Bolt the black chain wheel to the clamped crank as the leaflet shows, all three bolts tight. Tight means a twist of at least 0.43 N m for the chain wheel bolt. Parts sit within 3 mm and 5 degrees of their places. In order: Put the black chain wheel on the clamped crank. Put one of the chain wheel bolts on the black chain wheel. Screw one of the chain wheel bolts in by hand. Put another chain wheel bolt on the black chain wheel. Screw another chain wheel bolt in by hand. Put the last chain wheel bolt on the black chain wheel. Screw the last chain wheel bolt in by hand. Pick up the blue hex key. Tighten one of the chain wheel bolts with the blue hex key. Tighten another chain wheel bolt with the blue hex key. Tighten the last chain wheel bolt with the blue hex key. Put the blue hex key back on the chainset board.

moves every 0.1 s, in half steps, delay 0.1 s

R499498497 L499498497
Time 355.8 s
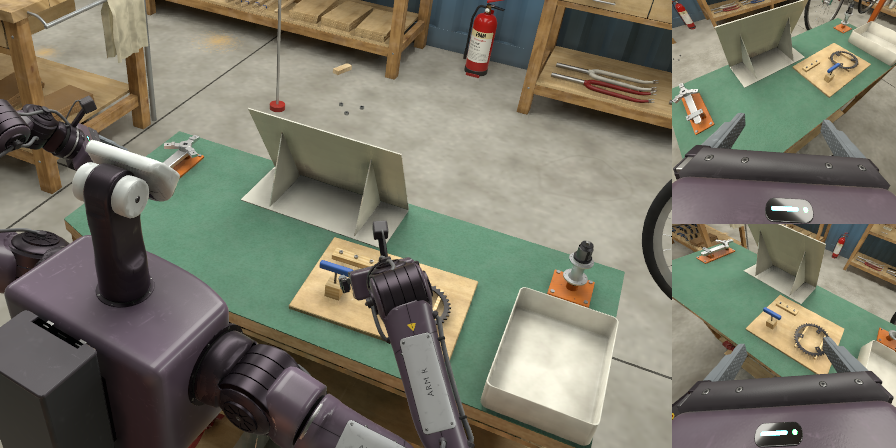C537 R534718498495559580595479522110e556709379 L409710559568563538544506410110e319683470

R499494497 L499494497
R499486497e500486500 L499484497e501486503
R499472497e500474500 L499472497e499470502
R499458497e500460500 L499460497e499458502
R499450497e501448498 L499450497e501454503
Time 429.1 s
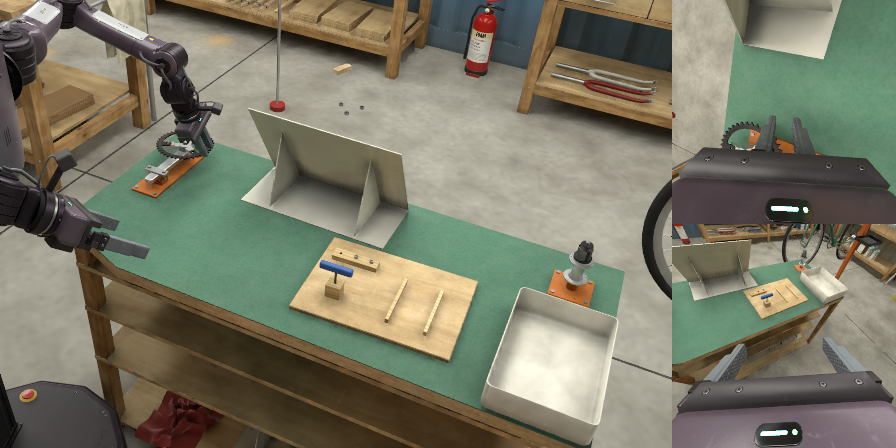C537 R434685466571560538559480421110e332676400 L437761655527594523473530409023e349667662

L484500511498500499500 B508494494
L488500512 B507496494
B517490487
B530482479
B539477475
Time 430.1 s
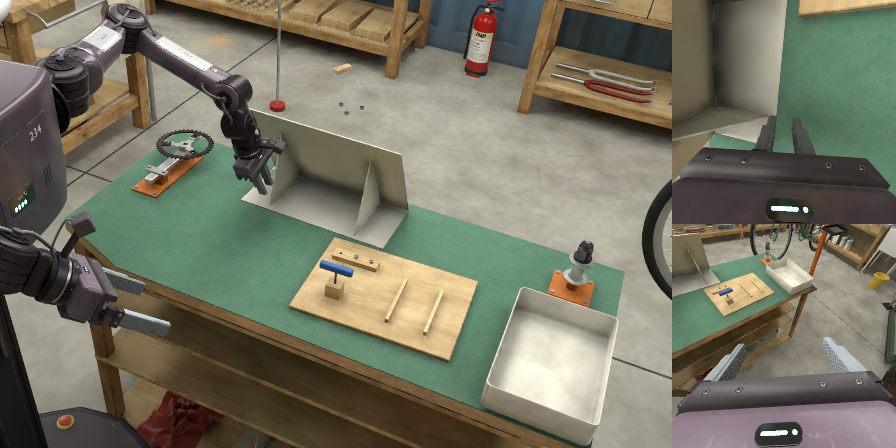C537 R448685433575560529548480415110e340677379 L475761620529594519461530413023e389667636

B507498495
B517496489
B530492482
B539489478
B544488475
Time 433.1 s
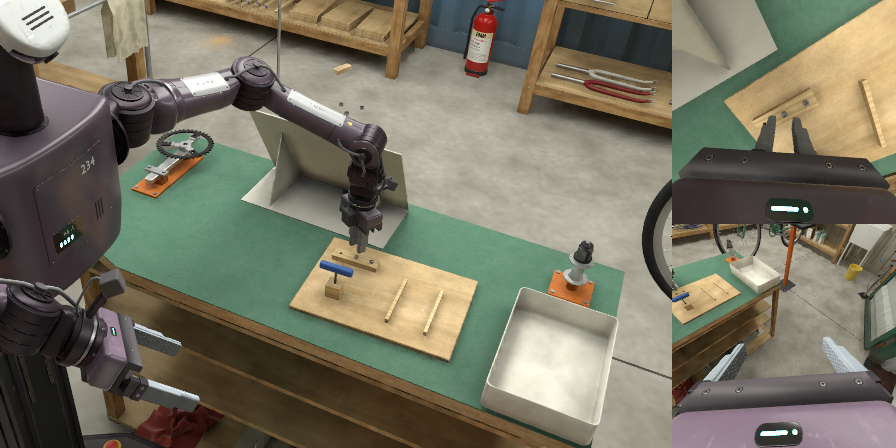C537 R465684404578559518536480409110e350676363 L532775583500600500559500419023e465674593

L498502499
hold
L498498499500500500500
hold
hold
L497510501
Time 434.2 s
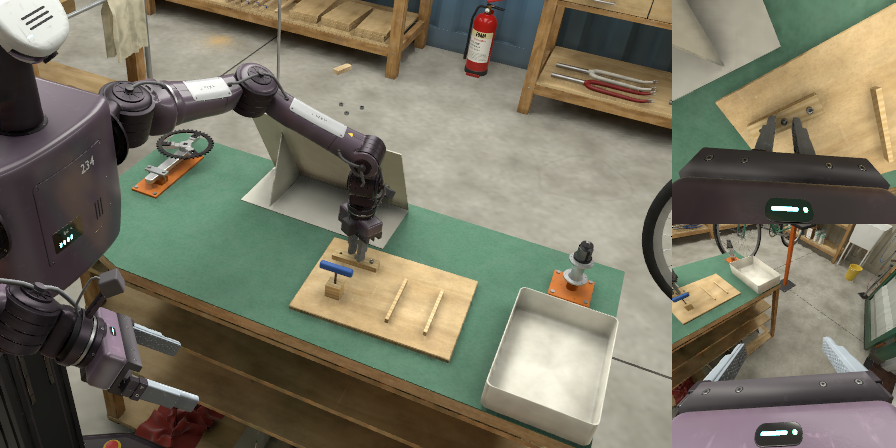C537 R465684404578559518536480409110e350676363 L532781583500600500559500420023e467676591

hold
L497498501501500498484
hold
hold
hold
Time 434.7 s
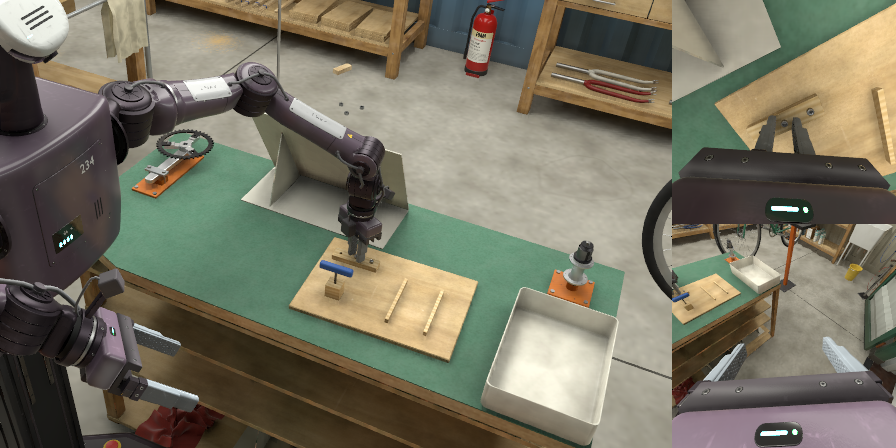C537 R465684404578559518536480409110e350676363 L532781583501600500560500420023e467676591

hold
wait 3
L496498498500500500497
L496498498500500500497
L498498499500500500497
L498498499500500500497
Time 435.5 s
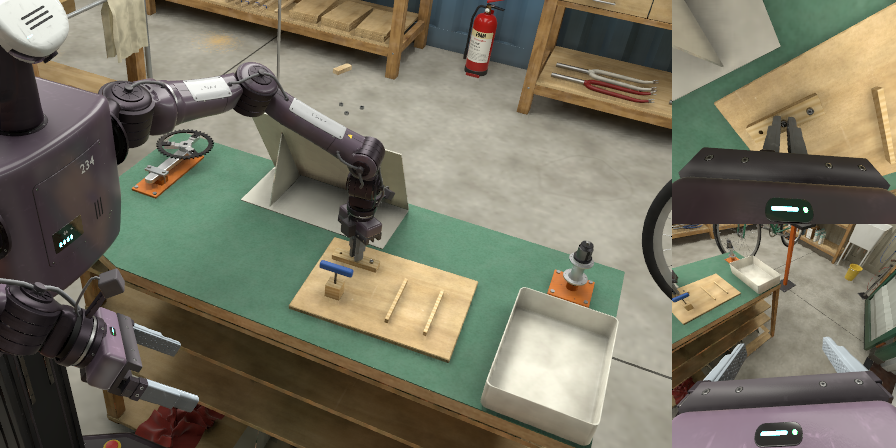C537 R465684404578559518536480409110e350676363 L532781583500600500559500420009e467676591

L498498499500500500497
L498490499500500500497
L497474501500500500497
L496460500501484498497
L496454498502458496497
L490452498500432491497
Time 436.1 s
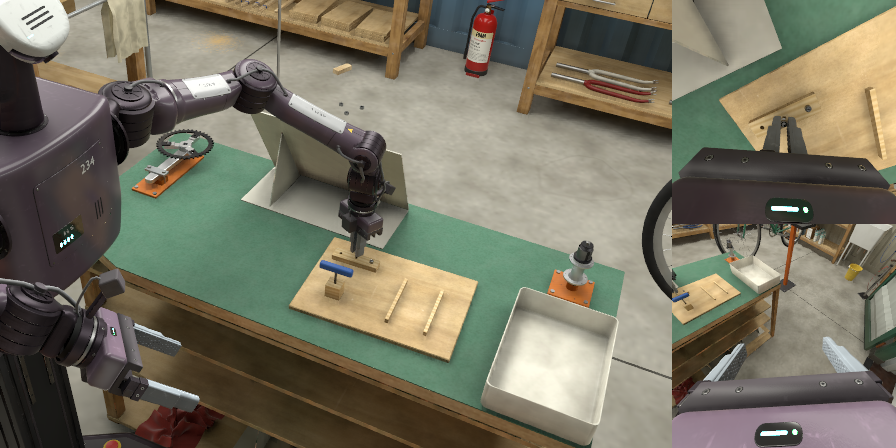C537 R465684404578559518536480409110e350676363 L532774583502600501571499430009e464673594

L485448493499412482497
L476452489499404478497
L470460484495402476500
L465468480490402474500
L460476478486402472500
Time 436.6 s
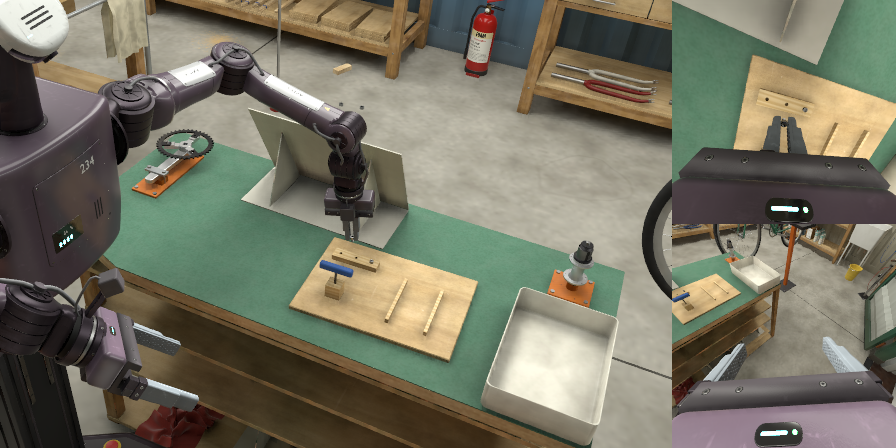C537 R465684404578559518536480409110e350676363 L527763580518598506598482503009e449669606

L458482477484410473500
L460488478481422478500
L464492482483440484500
L473494486487458490500
L483496490491474496500
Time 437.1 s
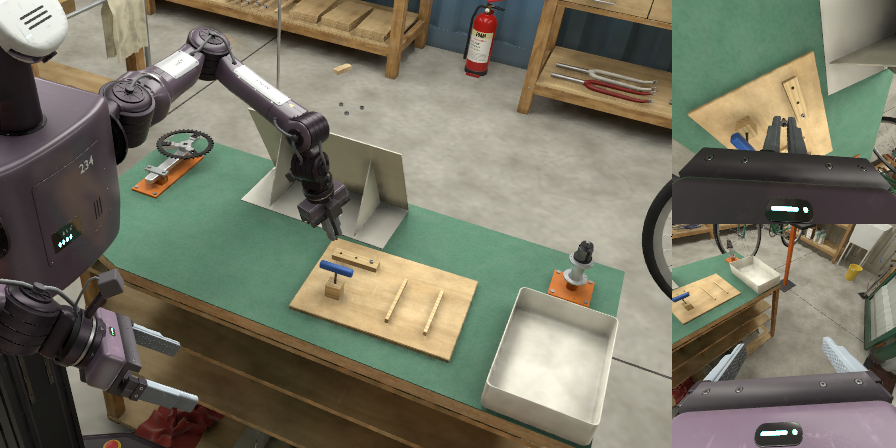C537 R465684404578559518536480409110e350676363 L516759574533594510563470572009e439665610

hold
hold
L497498501500500500500
hold
B496501502
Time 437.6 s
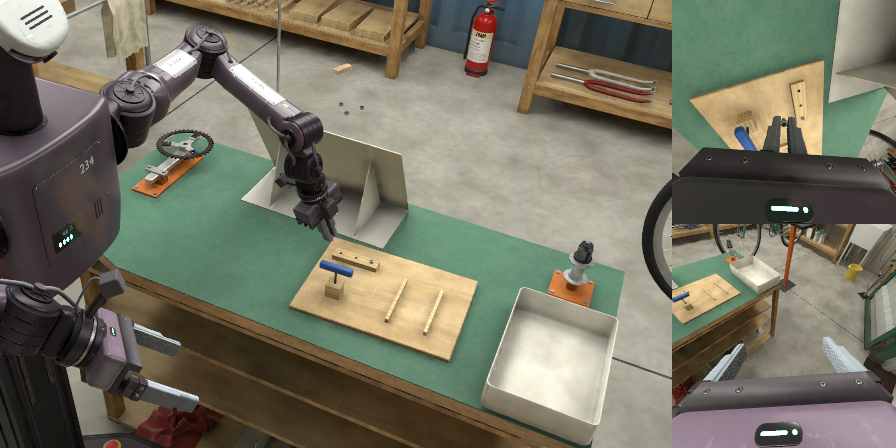C537 R465684404578559518536480409110e350676363 L515759574533594510559471575009e439665610

B485504509
L496498500 B470508519
B457512527
B450513530
B451513530
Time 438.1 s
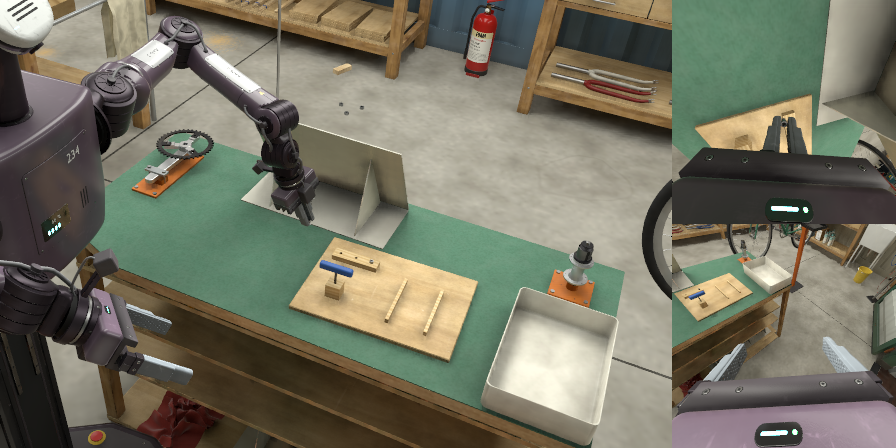C537 R454684425577559525544479413110e346678373 L489758598532594513552471580009e414665625

B458511526
B470508519
B485504509
B492504506
B485509511
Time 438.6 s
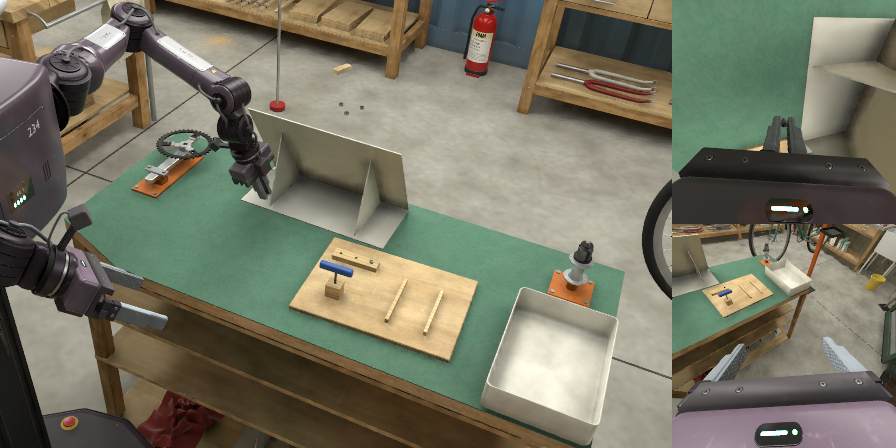C537 R449685436575560529549480415110e341676380 L474759611531594515548471583009e394666636

B472517519
B460523525
B455525528
B458523527
B467519521
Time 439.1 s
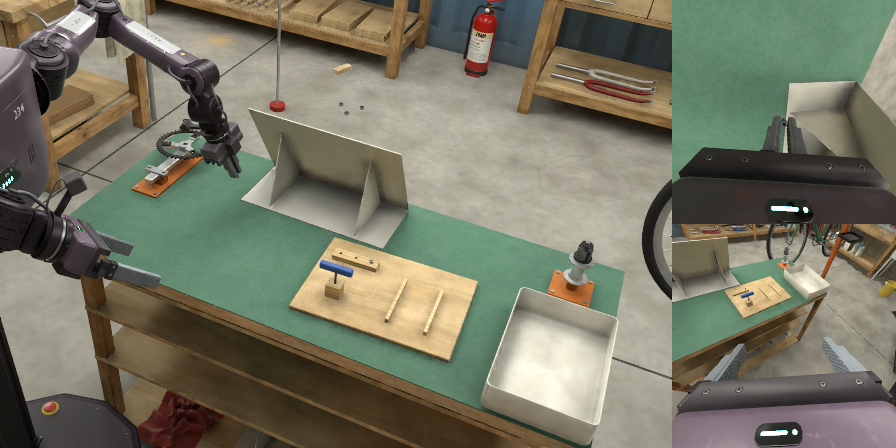C537 R434683466573559536557478421110e336677395 L443758642530594517539471587009e364665656

B480511513
B492505506
B491507508
B480516516
B468525525
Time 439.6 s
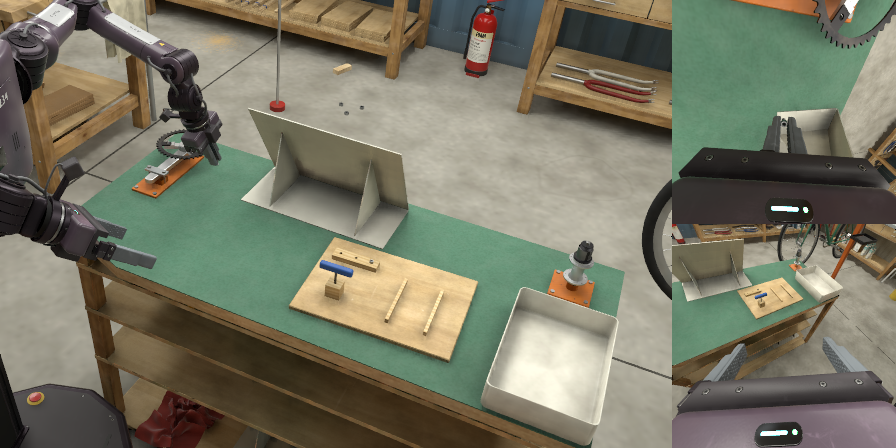C537 R435686471570560539560481422110e333676403 L436759648528594520536471588009e351666665

B461531531
B460531531
B466527526
B478518517
B491507507
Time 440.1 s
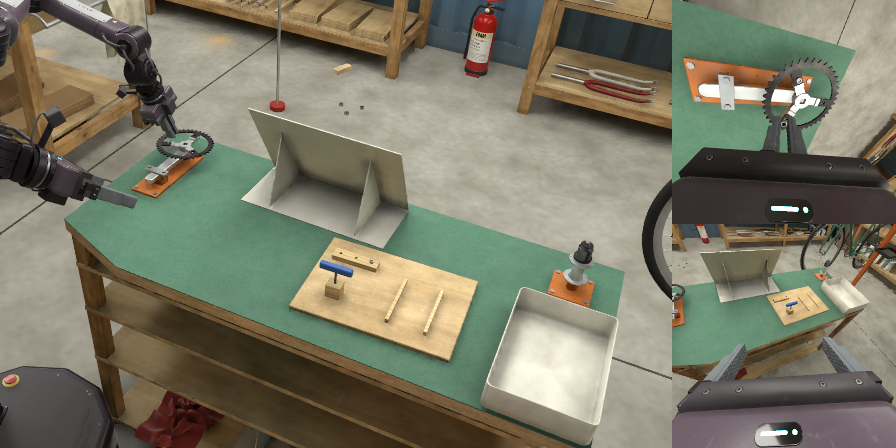C537 R418683503567559545567478429110e329676421 L402759679527594521527472592009e319665683

hold
hold
hold
hold
hold
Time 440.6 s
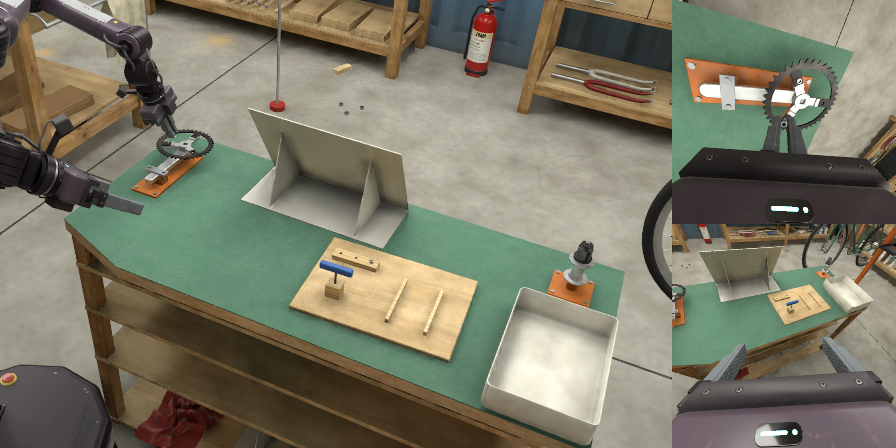C537 R421685500566560546568480429110e329676421 L404759677526594522527471592009e319665683

hold
hold
hold
hold
L505498513493478497500
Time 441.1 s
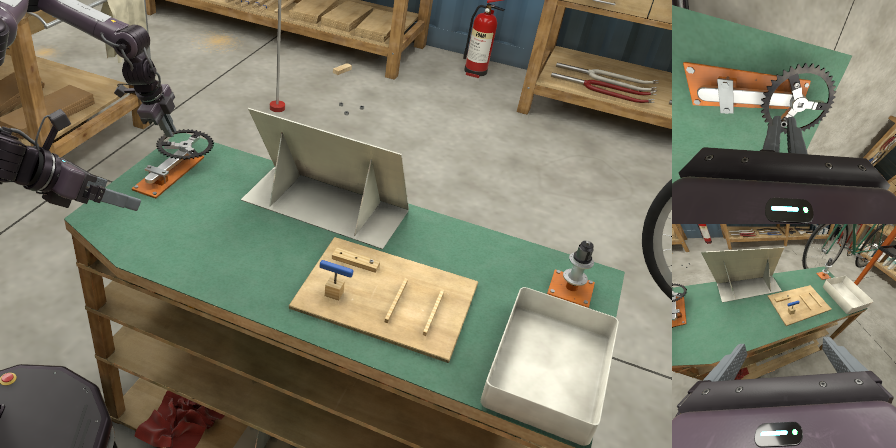C537 R420685501566560546568480429110e329676421 L403759678526594522527471592009e319665683

L512498532484454493500
L519498546476432494500
L523498552470416498500
L526498551468406503500
L525500546469402506500
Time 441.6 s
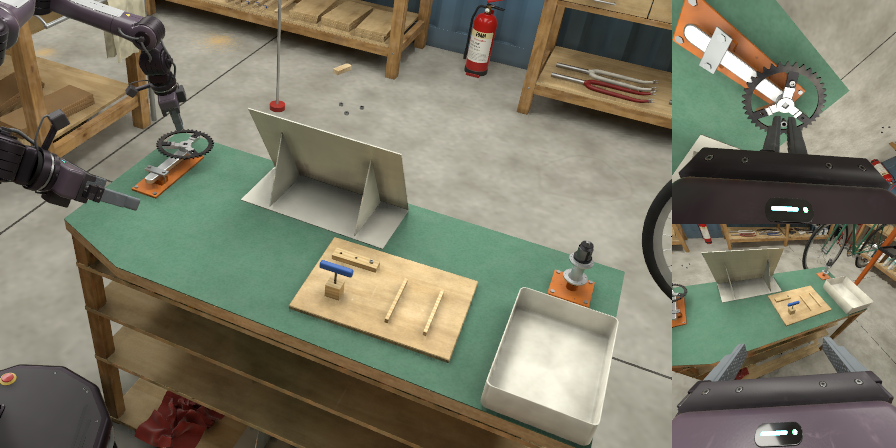C537 R420684501566559546568480429110e329676421 L410759691514598512452496587009e328668683

L524508546474402508500
L520514544478404510500
L515524535483414510497
L509532524490428509500e567518477
L505532513496448505500
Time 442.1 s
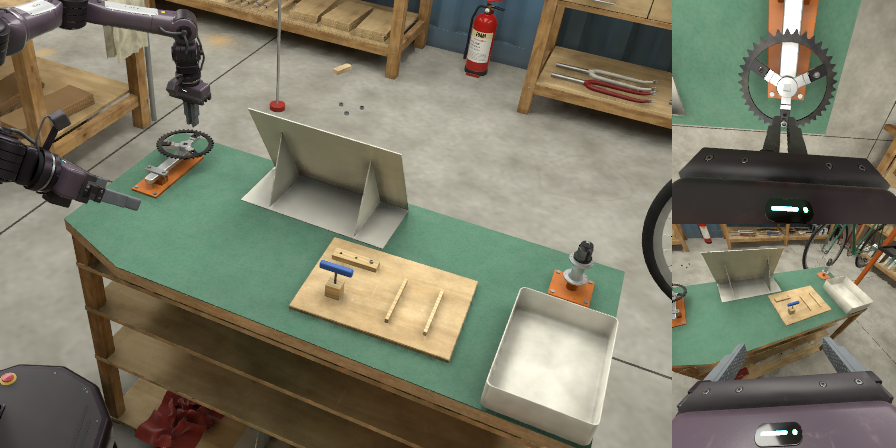C537 R420684502566559546568479429110e329676421 L415766701500600500403500525009e347674678

L502524505499468502500
L497514501500486500500
L496502498
hold
hold
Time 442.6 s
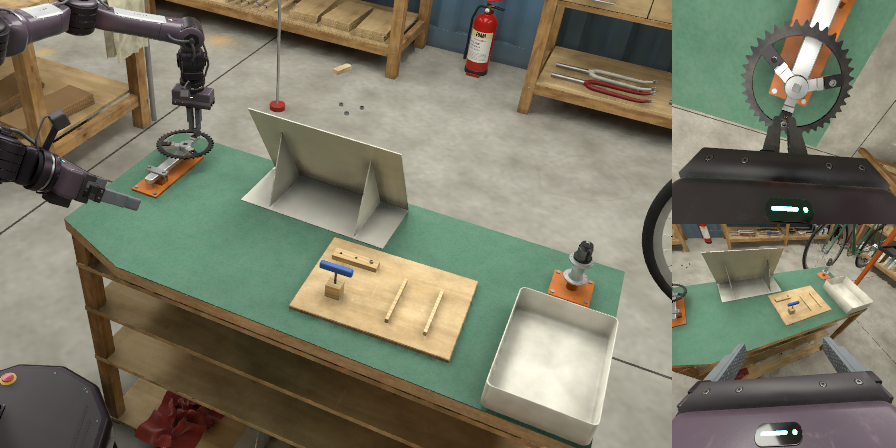C537 R420684501566559546568480429110e329676421 L415768701500600500401500516009e350676677

hold
hold
L498500499500496500500
L496504498500490500500
L496508498501488498500
L496510498503492499500
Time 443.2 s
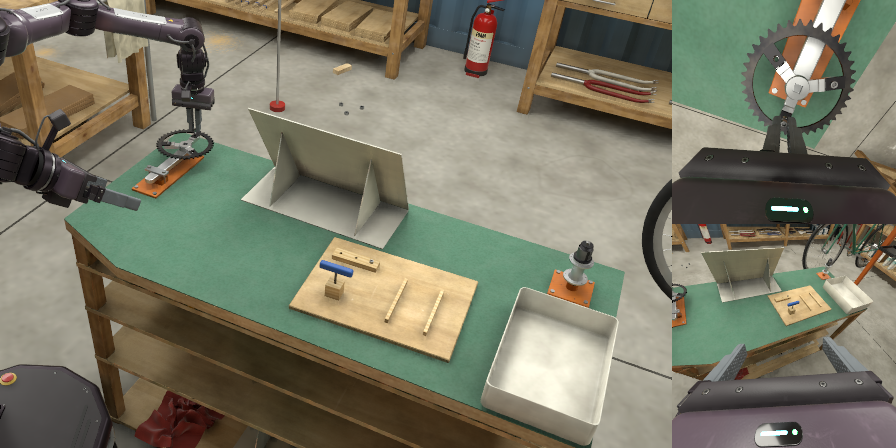C537 R420684501566559546568480429110e329676421 L415770701500600500400500510009e350676677

L496510500500496500500
L498508499500498500500
L499506497
L499504497
hold
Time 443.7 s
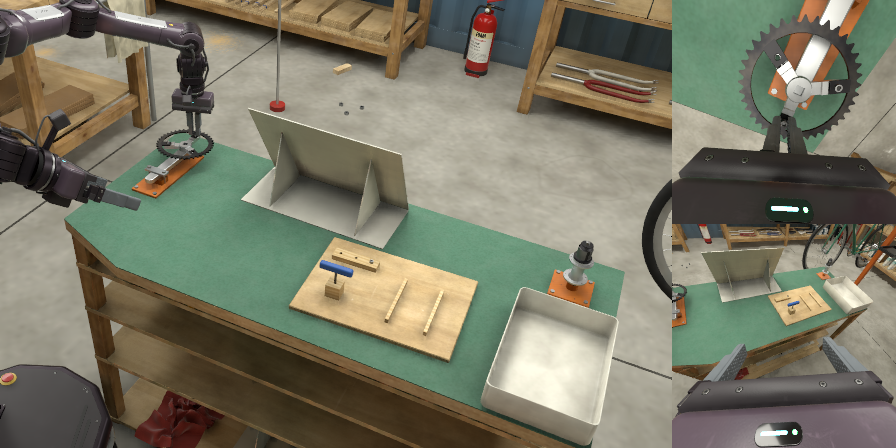C537 R420684501566559546568480429110e329676421 L415772701500600500400500508009e350677676

hold
hold
L498500499500546500497
L498500499500590500500
L499500497500606500500
L499500497500606500500
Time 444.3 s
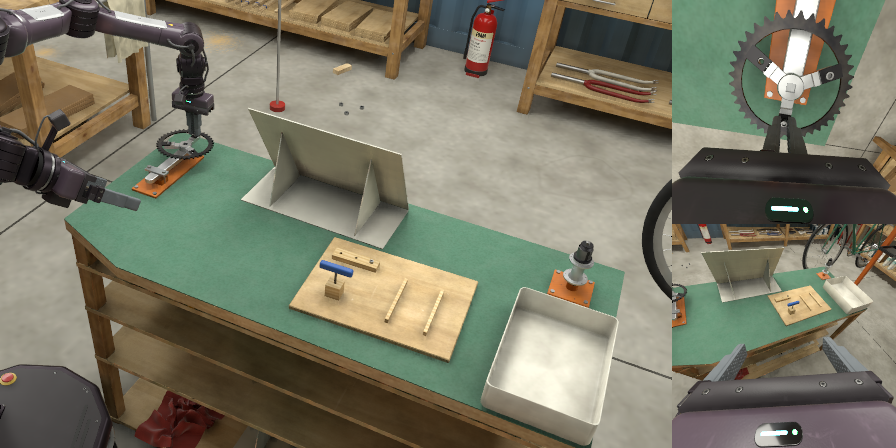C537 R420684501566559546568480429110e329676421 L415772701500600500413500549009e351677676

L499500497500606500500
L499500497500606500500
L499500497500606500500e507488499
L499500497500606500500
L499500497500606500500
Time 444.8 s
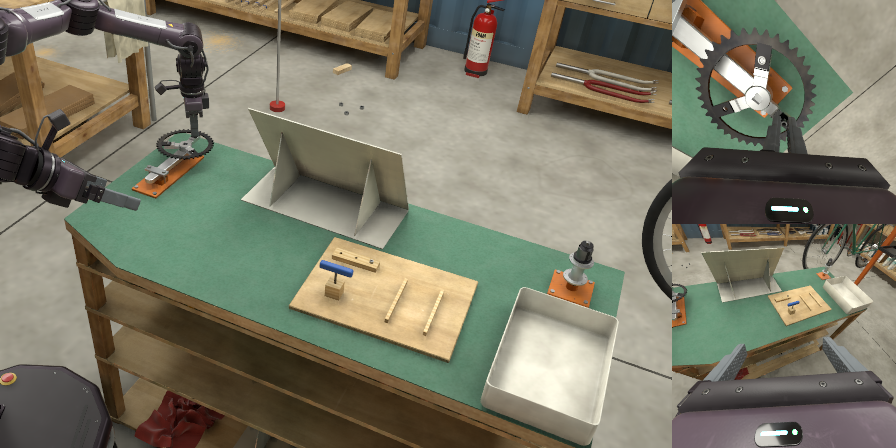C537 R420684501566559546568479429110e329676421 L415772702500600501497500600009e351674677

L499500497500606500500
L500500496500606500500
L500500496500606500500
L500500496500606500500e512488497
L500500496500606500500
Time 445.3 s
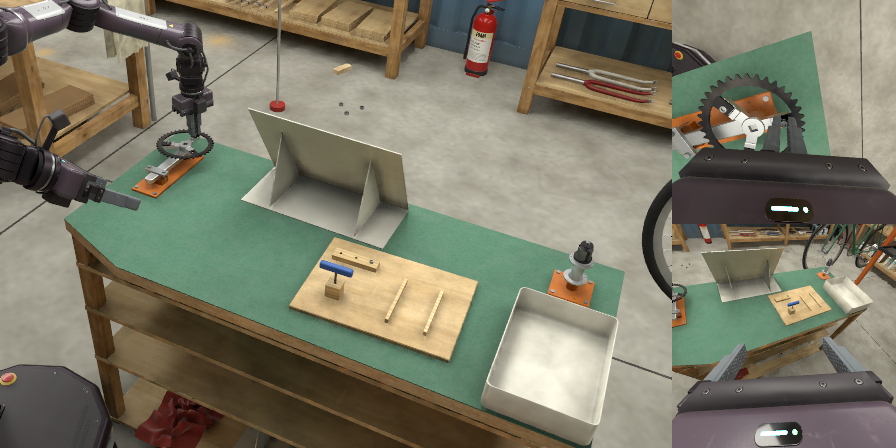C537 R420684501566559546568480429110e329676421 L415772702500600500583499555009e352672676

L500500496500606500500
L500500496500606500500
L498500495499608502500
L498500495499608502500
L498500495500606500500
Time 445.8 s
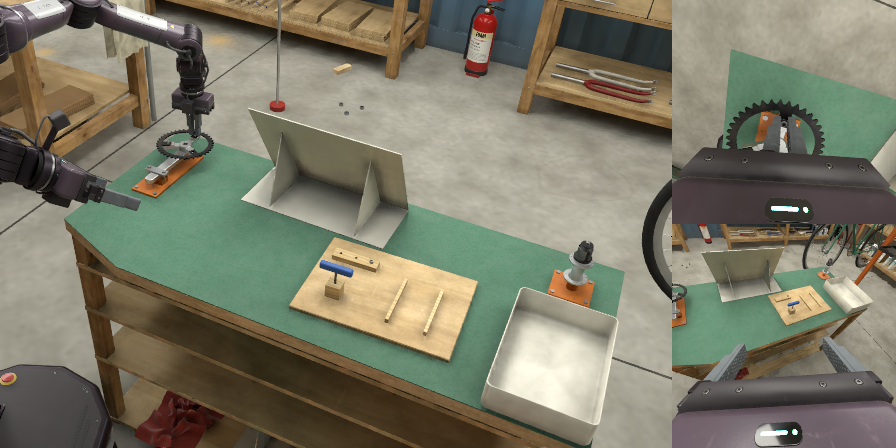C537 R420684501566559546568480429110e329676421 L415772702500600500590500457009e353670676

L498500495500604500500
L498500495500606500500
L497500497500606500500
L497500497500606500500
L497500497499606502500e509500495
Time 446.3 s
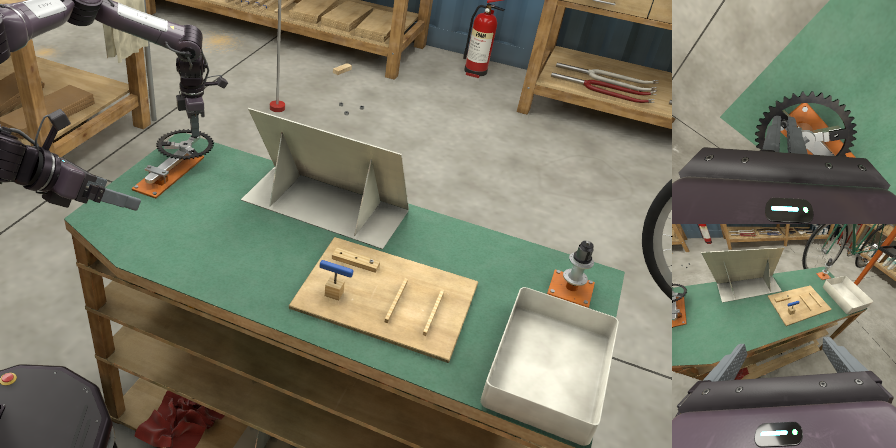C537 R420684501566559546568479429110e329676421 L415772702500600501511501401009e353668676

L497500497499606502500e504508495
L497500497500606500500
L497502497498604499500
L497502497499598502508
L497502497499560502500
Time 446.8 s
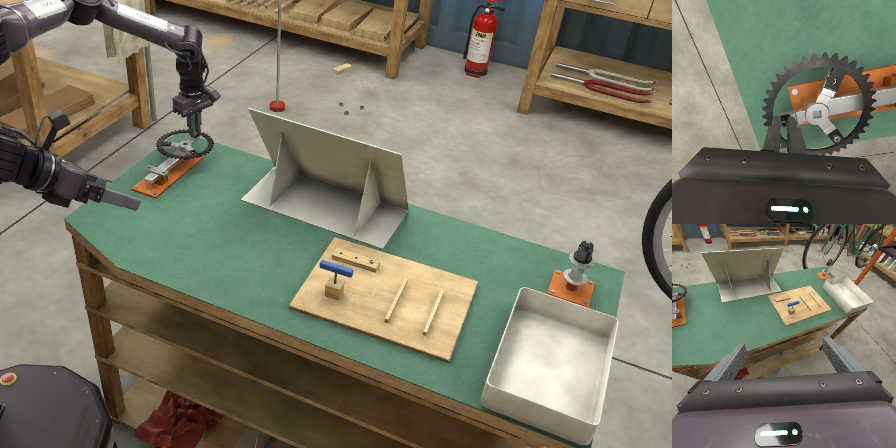C537 R420684501566559546568479429110e329676421 L415772701500600500421501438009e354667676

L499500497500520500500
L498500499
L496498498500492500500
L496498498500454500500
L496498498500414500500
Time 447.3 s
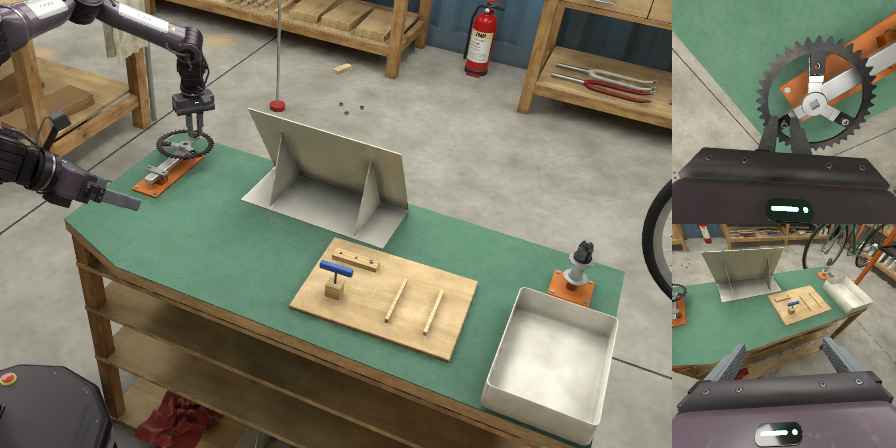C537 R420684501566559546568480429110e329676421 L415773701500600500415500447017e354668676

L496498498500396500500
L498498499500394500500
L498498499501394498500
L496498498501394498500
L496498498500394500500e503506497
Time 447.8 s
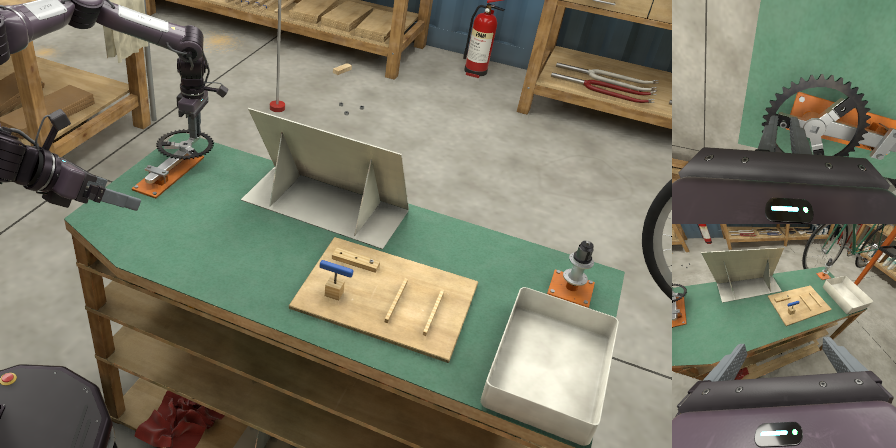C537 R420684501566559546568480429110e329676421 L415773701500600500499500400017e352671676

L499498497500394500500
L501496498500394500500
L496498498500394500500
L499498497501394498500
L496498498500394500500
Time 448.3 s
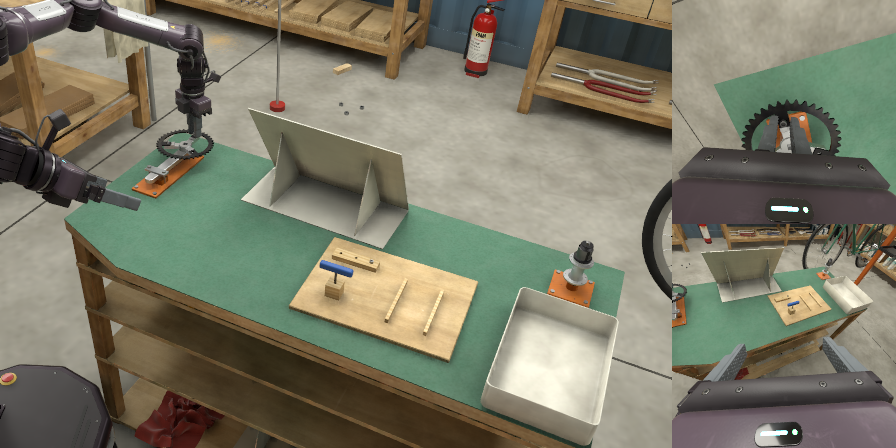C537 R420684501566559546568480429110e329676421 L415773701500600500585500447017e351673676

L496498498500394500500
L499498497500394500500
L498498499500394500500e506504496
L498498499500394500500
L499498497500394500500
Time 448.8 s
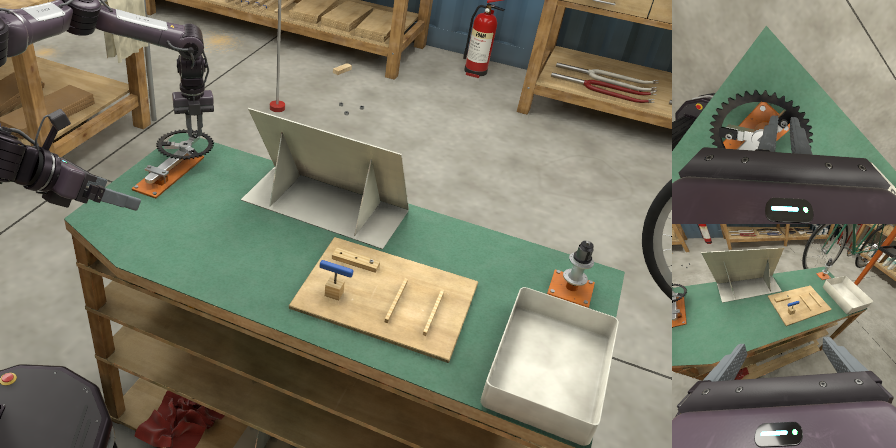C537 R420684501566559546568480429110e329676421 L415773702500600500589500545017e351675676

L497498497500394500500
L499498497500394500500
L496498498500396500500
L496498498500394500500
L498498499500394500500
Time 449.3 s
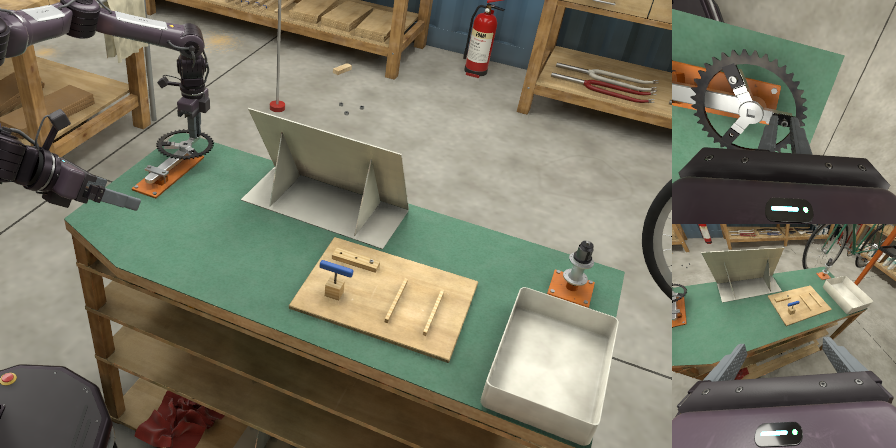C537 R420684501566559546568480429110e329676421 L415773701500600500497500600017e350678676

L499498497500394500500e508504497
L497498497500394500500
L499496497501394498500
L496498498500394500500
L496498498500394500500
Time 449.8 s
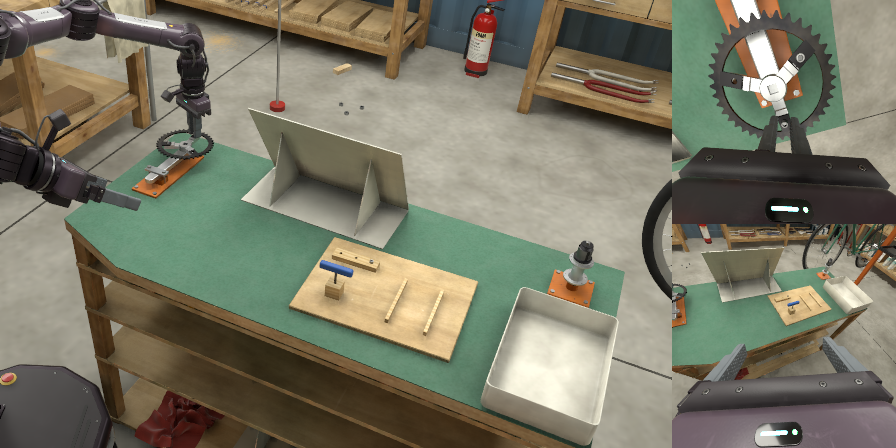C537 R420684501566559546568480429110e329676421 L415773701500600500413500549017e350680676

L497500497500402500500
L498498499500440500500
L498498499
hold
L496498498500500500490
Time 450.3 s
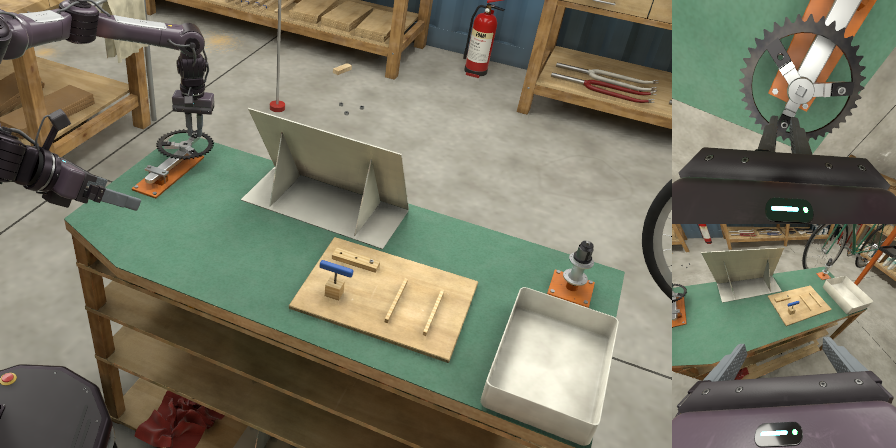C537 R420684501566559546568480429110e329676421 L415773701500600500400500504017e350681676

hold
hold
hold
hold
hold
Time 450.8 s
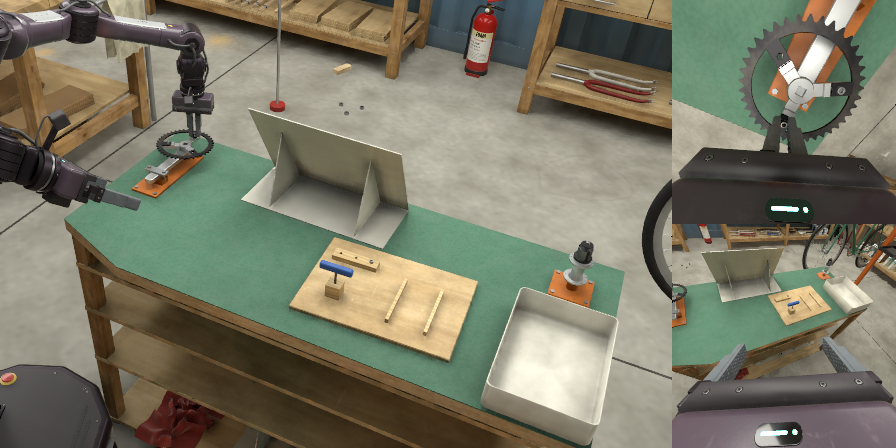C537 R420684501566559546568480429110e329676421 L415773701500600500400500504009e350681676

hold
L499498497501500498497
hold
hold
L499498497500546500500
L499498497500590500500
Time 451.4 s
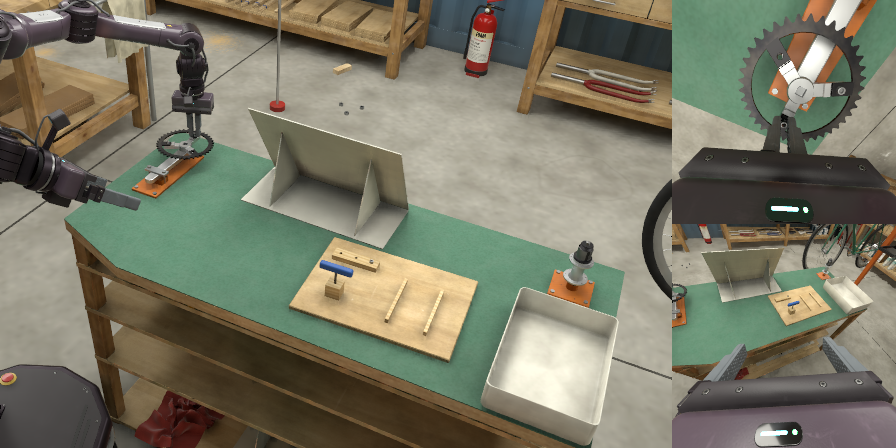C537 R420684501566559546568480429110e329676421 L415773701500600500402500519009e350681676

L499498497500604500500e505488498
L499498497500606500500
L499498497500604500500
L499498497500606500500
L499498497500606500500
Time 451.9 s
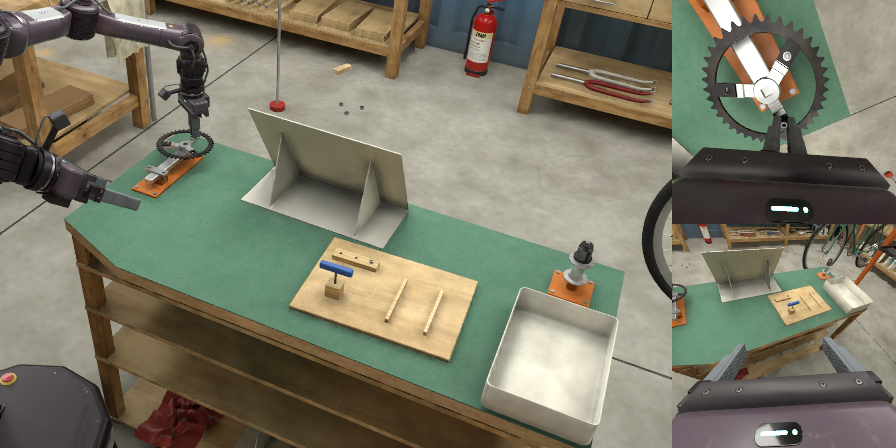C537 R420684501566559546568480429110e329676421 L415773702500600500473500596009e351678676

L499498497500604500500
L499498497500606500500
L499498497501606498500
L499498497501604498500e506488501
L499498497500604500500
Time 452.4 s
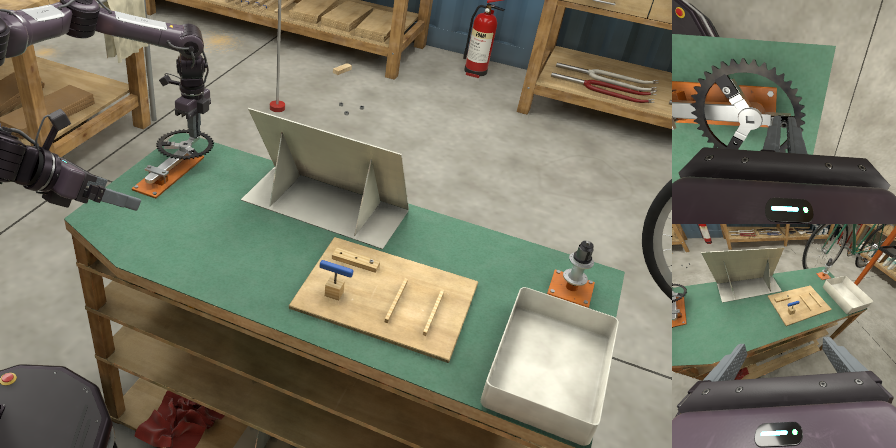C537 R420684501566559546568479429110e329676421 L415773702500600500568500573009e351676676

L499498497500606500500
L500498496500606500500
L500498496500606500500
L500498496500604500500
L500498496500604500500
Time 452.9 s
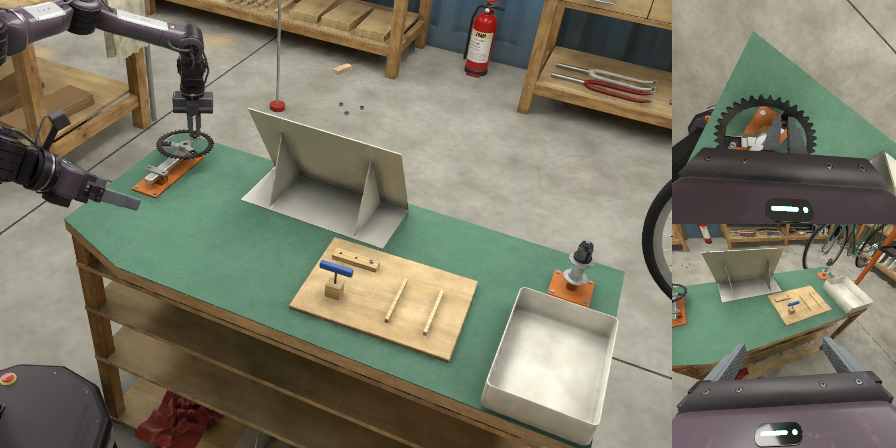C537 R420684502566559546568479429110e329676421 L415773702500600500600500491009e352674676

L497498497500606500500
L497498497500606500500e505488498
L497498497500606500500
L497498497498604499500
L497498497498604499500
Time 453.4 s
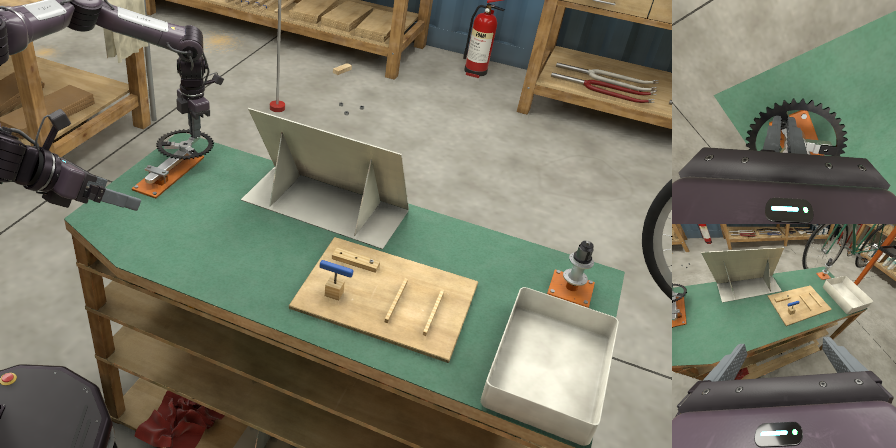C537 R420684501566559546568480429110e329676421 L415773702500600500544500410009e352672676

L497498497500606500500
L497498497500606500500
L497498497500604500500e511486496
L497498497500604500500
L497498497500606500500
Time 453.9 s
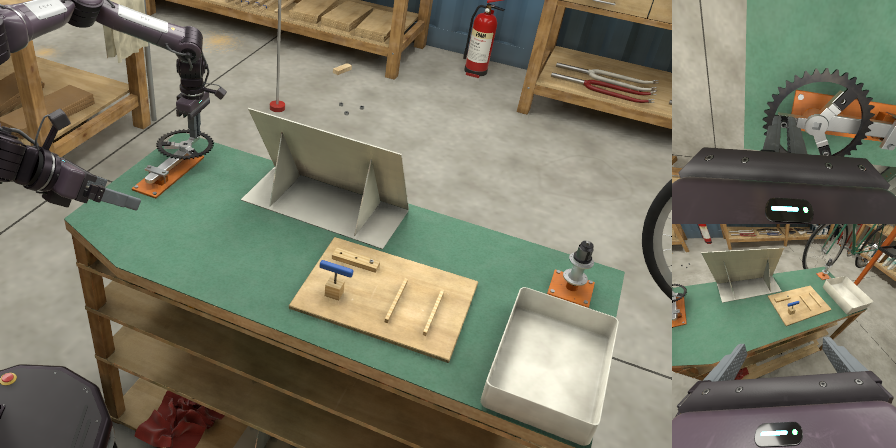C537 R420684501566559546568479429110e329676421 L415773702500600500439500421009e354668676

L499498497500598500509e506502496
L499498497500560500500
L499498497500520500500
hold
L496498498500492500500
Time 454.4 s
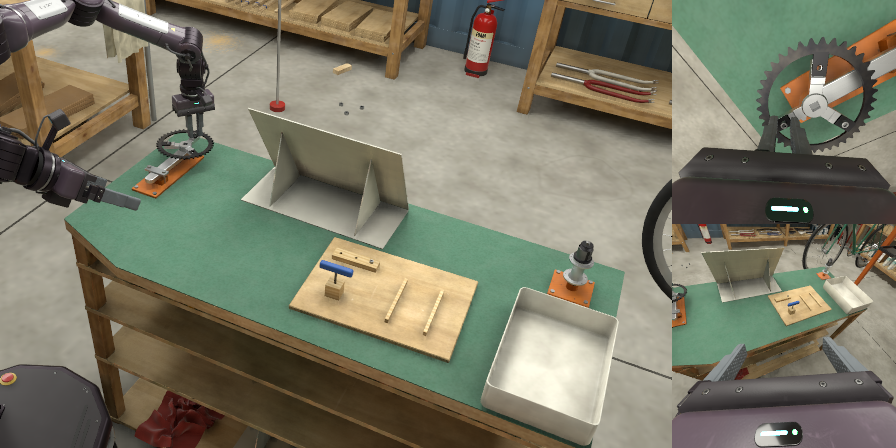C537 R420684501566559546568480429110e329676421 L415773701500600500414500449018e354668676

L496498498500454500500
L496498500500412500500
L496498500500396500500
L498498499500394500500
L498498499500394500500
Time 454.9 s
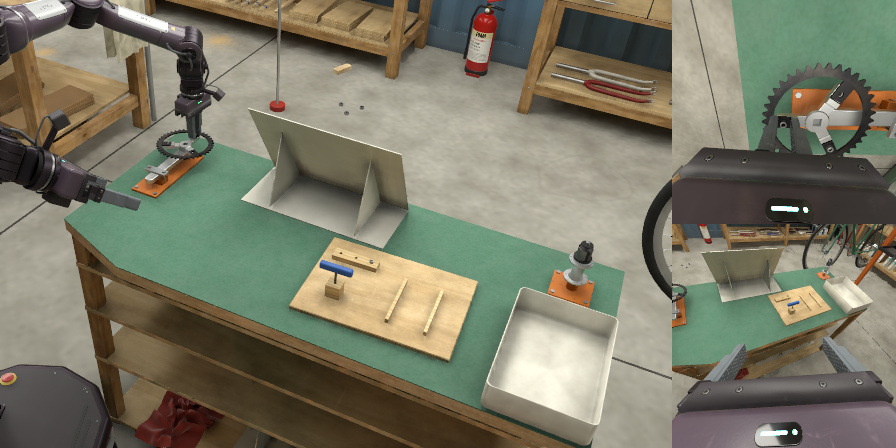C537 R420684501566559546568480429110e329676421 L415774701500600500483500401018e353671676

L496498498500394500500
L499496497501394498500
L499496497502394501500
L497498497500394500500
L497498497500394500500e505502498
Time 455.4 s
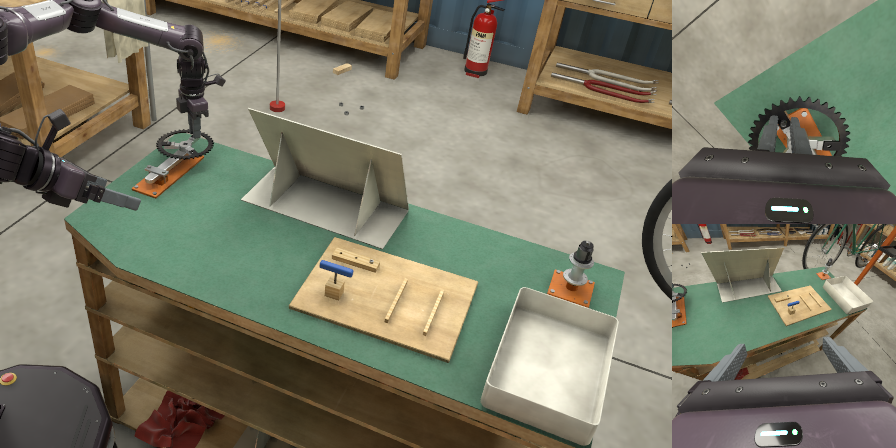C537 R420684501566559546568480429110e329676421 L415774701500600500576500434018e352674676

L498498499500394500500
L501496498500394500500
L496498498500394500500
L496498498500394500500
L496498498500394500500
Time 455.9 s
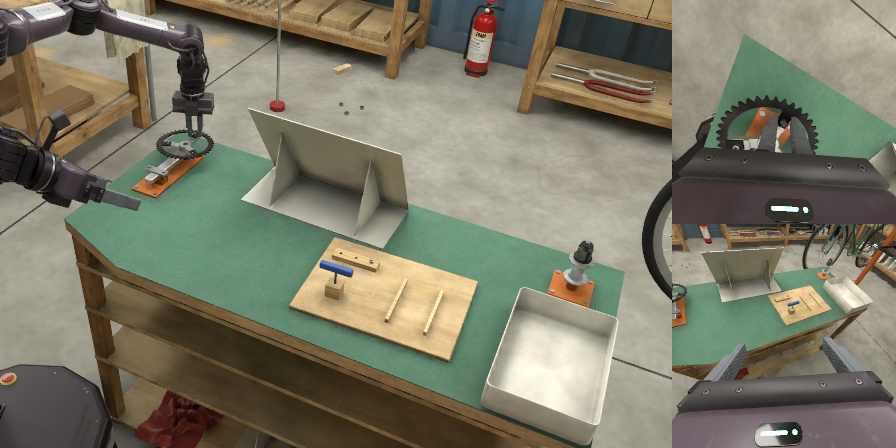C537 R420684501566559546568480429110e329676421 L415773701500600500595500531018e351675676

L499498497500396500500
L498498499500394500500
L499498497500394500500
L496496498502394501500
L496496498500394500500
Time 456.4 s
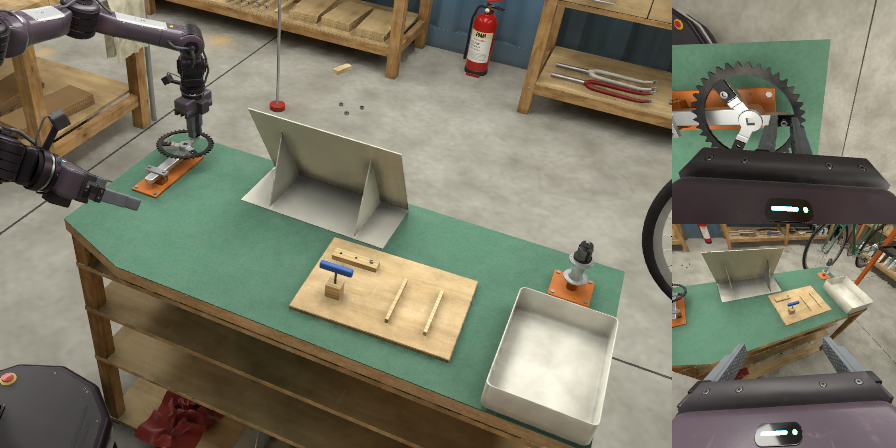C537 R420684501566559546568480429110e329676421 L415773701500600500523500597018e351678676

L496498498500394500500e502502496
L499498497500394500500
L499496497500394500500
L496498498500394500500
L498498499501394498500
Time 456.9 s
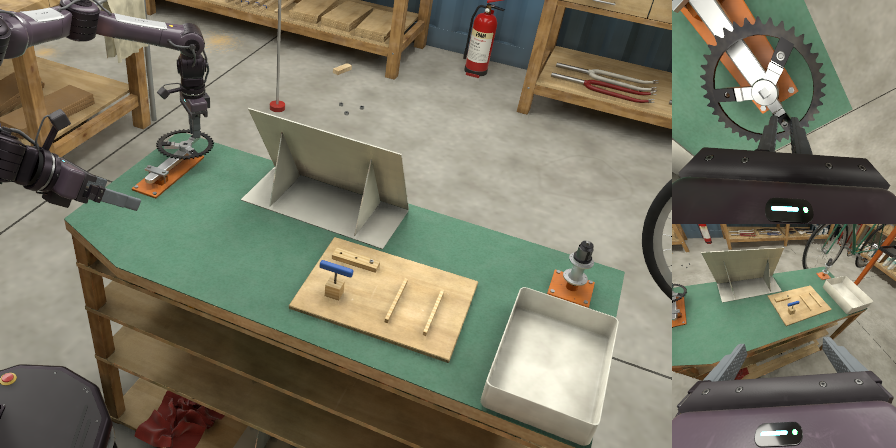C537 R420684501566559546568480429110e329676421 L415773701500600500429500570018e350680676

L497498497501394498500
L496498498500394500500
L498498499500402500500
L499498497500440500500
L496498498500480500500
